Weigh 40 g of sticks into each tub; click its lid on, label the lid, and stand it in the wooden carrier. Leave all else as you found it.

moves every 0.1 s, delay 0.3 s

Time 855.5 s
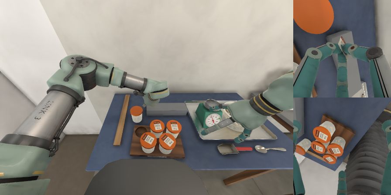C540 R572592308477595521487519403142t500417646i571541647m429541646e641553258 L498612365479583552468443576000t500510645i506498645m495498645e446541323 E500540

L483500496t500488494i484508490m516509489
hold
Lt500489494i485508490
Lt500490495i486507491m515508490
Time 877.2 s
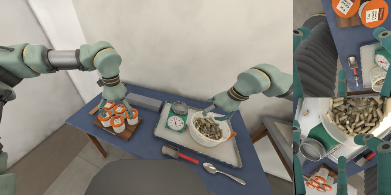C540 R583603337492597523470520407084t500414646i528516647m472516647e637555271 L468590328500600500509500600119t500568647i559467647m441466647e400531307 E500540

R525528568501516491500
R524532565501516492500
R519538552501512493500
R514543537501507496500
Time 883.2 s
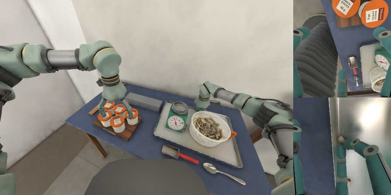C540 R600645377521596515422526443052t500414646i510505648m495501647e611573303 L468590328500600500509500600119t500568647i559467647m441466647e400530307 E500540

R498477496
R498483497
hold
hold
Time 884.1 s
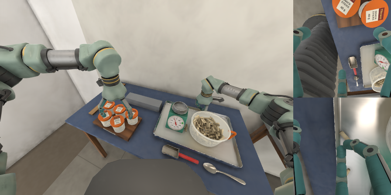C540 R599636376521596516422527443051t500414646i510505647m495501647e614568302 L468590328500600500509500600119t500568647i559467647m441466647e400530307 E500540

Rm491505500
hold
Rm495503500
hold
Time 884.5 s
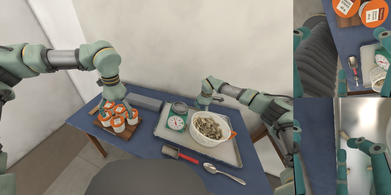C540 R599636376521596516422527443063t500414646i517510646m488507647e614568302 L468590328500600500509500600119t500568647i559467647m441466647e400530307 E500540

hold
R502506500499502501500
R505514500498504502500
R506520501498506502500
R506520501498506502500
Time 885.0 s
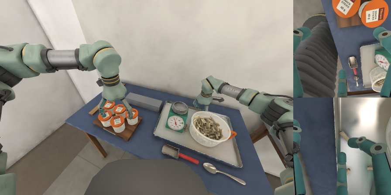C540 R599636376521596516422527443068t500415646i518510646m482510647e614568302 L468590328500600500509500600119t500568647i559467647m441466647e400530307 E500540

R504516501
R502512500
R500509499
R499506498
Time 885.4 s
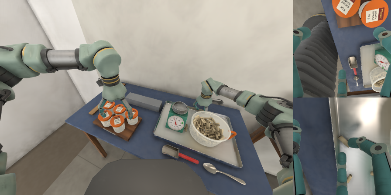C540 R601642377520597513418524447068t500415646i518510646m482510647e612571303 L468590328500600500509500600119t500568647i559467647m441466647e400530307 E500540

R499504498
hold
hold
hold
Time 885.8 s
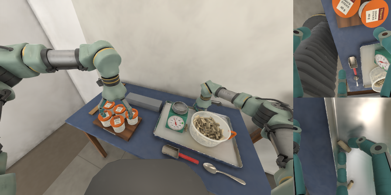C540 R602645377519597512417523448068t500415646i518510646m482510647e611573304 L468590328500600500509500600119t500568647i559467647m441466647e400530307 E500540

Ri491495501m508496500
Ri492495501m509496501
Ri491495500m509495500
Ri494496499m507496499
Ri496498499
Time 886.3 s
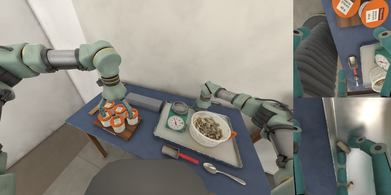C540 R602647377519597512418523448067t500415646i517510647m482510647e611574304 L468590328500600500509500600119t500568647i559467647m441466647e400530307 E500540

hold
R500498499
hold
hold
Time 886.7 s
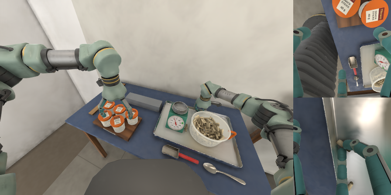C540 R602647377519597512418523448054t500415646i509505647m491505647e611574304 L468590328500600500509500600119t500568647i559467647m441466647e400530307 E500540

hold
hold
hold
R499499499
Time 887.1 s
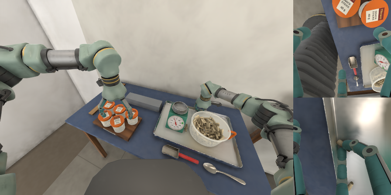C540 R602646377519597512418523448053t500415646i508504647m492504647e611574304 L468590328500600500509500600119t500568647i559467647m441466647e400530307 E500540

R499500499
hold
hold
R499496498
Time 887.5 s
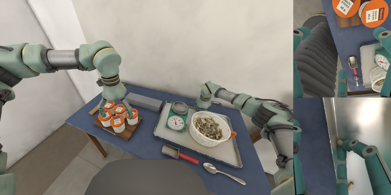C540 R602646377519597512417523448053t500415646i508504647m492504647e611574304 L468590328500600500509500600119t500568647i559467647m441466647e400530307 E500540

R499493498
R499489497
R499487497
R498485496
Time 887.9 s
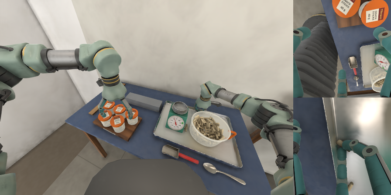C540 R602647377519597512418523448053t500415646i508504647m492504647e611574304 L468590328500600500509500600119t500568647i559467647m441466647e400530307 E500540

R498482496
R498479495
R498478495
R498483496
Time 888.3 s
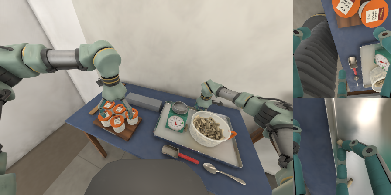C540 R601643376519597512418523448053t500414646i508504647m492504647e612572303 L468590328500600500509500600119t500568647i559467647m441466647e400530307 E500540

hold
hold
hold
hold
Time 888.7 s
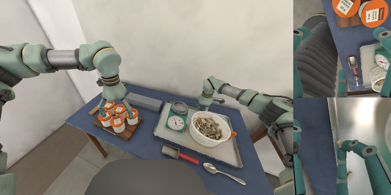C540 R601637375519597512418523448053t500414646i508504647m492504647e613568302 L468590328500600500509500600119t500568647i559467647m441466647e400530307 E500540

hold
hold
hold
R499485499
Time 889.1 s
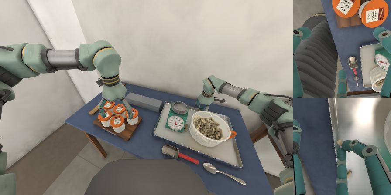C540 R601636375519597512418523448053t500414646i508504647m492504647e613568302 L468590328500600500509500600119t500568647i559467647m441466647e400530307 E500540

R499471498
R498454494
R497449487
R493453473500501501500
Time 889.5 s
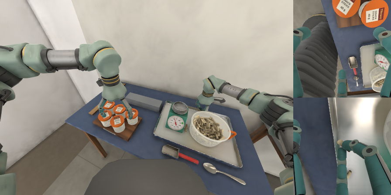C540 R601636375519597512418523448053t500415646i508504647m492504647e613568302 L468590328500600500509500600119t500568647i559467647m441466647e400530307 E500540

R490465458499502501500
R487479446499503501500
R486488441
R485493439499503501500
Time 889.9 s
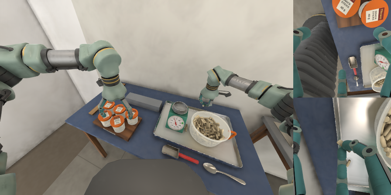C540 R600620372519597512417523448053t500414646i508504647m492504647e617559299 L468590328500600500509500600119t500568647i559467647m441466647e400530307 E500540

R484495439
R484497439499503501500
R485499441499503501500
R488504452
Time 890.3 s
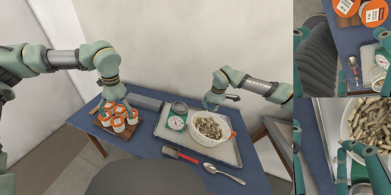C540 R596615353519598511416522451053t500414646i508504647m492504647e626556289 L468590328500600500509500600119t500568647i559467647m441466647e400530307 E500540

R491511465
R494519481
R497525491
R498528497
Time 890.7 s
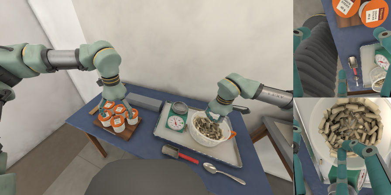C540 R591615334518598510414521453053t500414646i508504647m492504647e632557280 L468590328500600500509500600119t500568647i559467647m441466647e400531307 E500540

R499529499
R499529499
R499527499
R499518499
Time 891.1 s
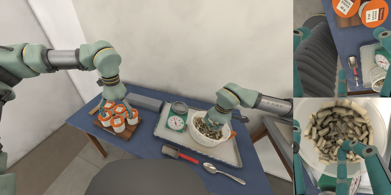C540 R590623329518598510414520454053t500414646i508504647m492504647e633561279 L468590328500600500509500600119t500568647i559467647m441466647e400531307 E500540

R499509499
hold
hold
hold
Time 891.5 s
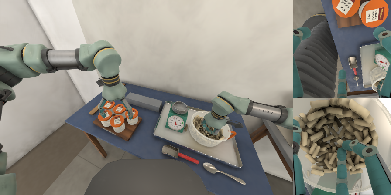C540 R590632329518598509414520454053t500414646i508504647m492504647e633566279 L468590328500600500509500600119t500568647i559467647m441466647e400531307 E500540

hold
hold
hold
hold
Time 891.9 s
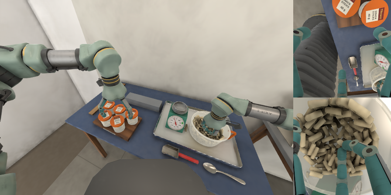C540 R590633329518598510414520454053t500414646i508504647m492504647e633566279 L468590328500600500509500600119t500568647i559467647m441466647e400531307 E500540

Ri508505500m492505500
hold
Ri508505499m492505499
Ri508505500m492505500
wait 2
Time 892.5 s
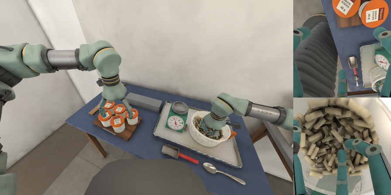C540 R590633329518598510414520454061t500414646i513508647m487508647e633566279 L468590328500600500509500600119t500568647i559467647m441466647e400531307 E500540

hold
hold
hold
hold
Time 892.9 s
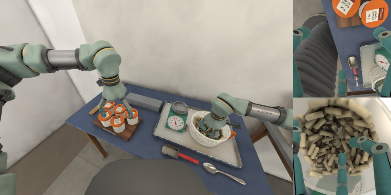C540 R590633329518598510414520454071t500415646i520511646m480511646e633566279 L468590328500600500509500600119t500568647i559467647m441466647e400531307 E500540

R505498501e500497500
R511498503e502495497
R516498504
R517499504
R518499504t500497498
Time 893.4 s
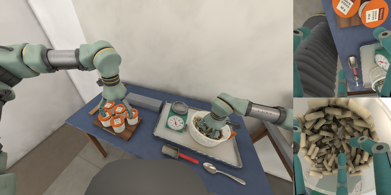C540 R590633329518598510414520453072t500415646i520512647m480512647e633566279 L468590328500600500509500600119t500568647i559467647m441466647e400531307 E500540

R518499504t500490494
R518499504t500485491
R518499504t500480488
R514497503t500479487
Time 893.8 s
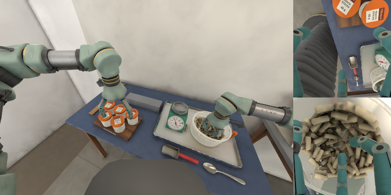C540 R595633331518598510414520453069t500418648i520512647m480512647e635565277 L468590328500600500509500600119t500568647i559467647m441466647e401531307 E500540

R508492501t500488492
R500483499t500499500
R495473497t500509506i503501501
R491462496t500515510
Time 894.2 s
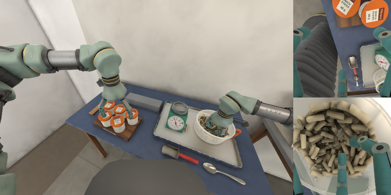C540 R601633333518598509414520453079t500403639i520512647m480512647e636565274 L468590328500600500509500600119t500568647i559467647m441466647e400531307 E500540

R489456498500499500500i501500500
R488463506501492499500t500508503
R486473517502484499500t500504501i499500500
R483482528503474498500
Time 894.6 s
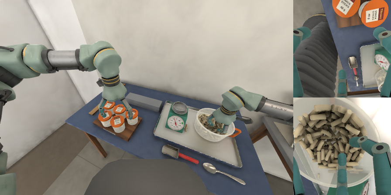C540 R600626332518598510414520454077t500408643i520512647m480512647e636562274 L468590328500600500509500600119t500568647i559467647m441466647e400531307 E500540

R481483536503468498500t500500499
R480482539504464498500t500499499
R479481540504463498500t500498499
R479481540504463499500
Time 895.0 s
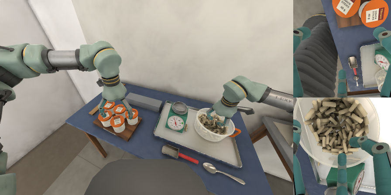C540 R597616336517598513420522445071t500416647i520512647m480512647e634558277 L468590328500600500509500600119t500568647i559467647m441466647e400531307 E500540

R479481540504463498500
R479481540505463498500
R479481540505463498500
R479481540505463499500
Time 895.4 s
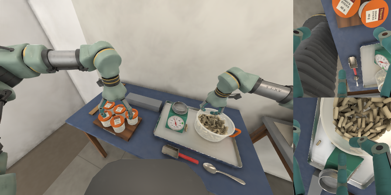C540 R589610351511597524454526415071t500415646i520512647m480512647e630555284 L468590328500600500509500600119t500568647i559467647m441466647e400531307 E500540

R479481540504463499500
R480483540505463498500
R481485539505462498500
R483491535505462498500
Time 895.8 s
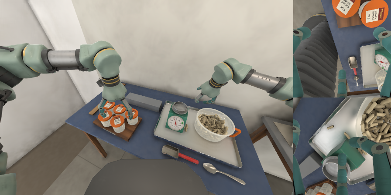C540 R582604365500595531494531405072t500414646i520512647m480512647e624553291 L468590328500600500509500600119t500568647i559467647m441466647e400531307 E500540

R485499531504464498500
R487516525503474499500
R489532520502485499500
R492546512502494500500
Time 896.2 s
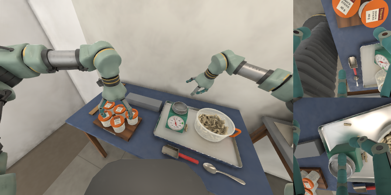C540 R575599379488594533536535413072t500414646i520512647m480512647e617551298 L468590328500600500509500600119t500568647i559467647m441466647e400531307 E500540

R496552506
R499554501
R500554499
R499549498
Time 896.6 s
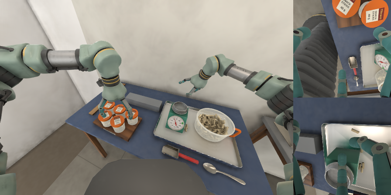C540 R571608387481593531555536425072t500414646i520512647m480512647e612556304 L468590328500600500509500600119t500568647i559467647m441466647e400531307 E500540

R499541498
R499525498
hold
hold
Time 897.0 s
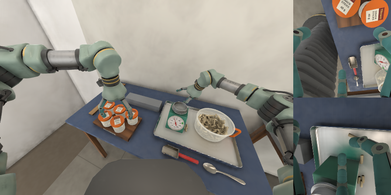C540 R571627387481593532556537426072t500415646i520512647m480512647e611567304 L468590328500600500509500600119t500568647i559467647m441466647e400531307 E500540

hold
R500498499
hold
R500504500499499499500
